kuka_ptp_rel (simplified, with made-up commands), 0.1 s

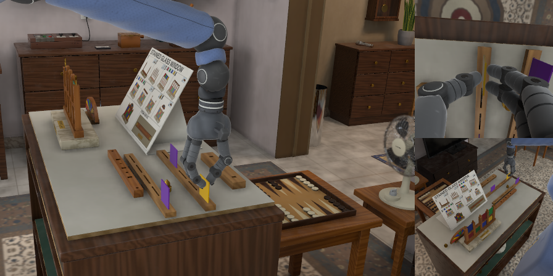R joints 112 56 -133 76 -71 18 -73, 798 -664 84, -4 0 -100, -100 -2 4, 6, tips 0 -15 176, 15 14 178, -15 14 178. Torso joints 686. Base. Camera 349 -1748 610, 36 87 -34, 93 -37 4

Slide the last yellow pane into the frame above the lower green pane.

GRIP(0.0)
SET_thumb({thumb_x 0.0, thumb_y 1.5, thumb_z 0.0})
SET_middle({middle_x 0.0, middle_y -1.5, middle_z 0.0})
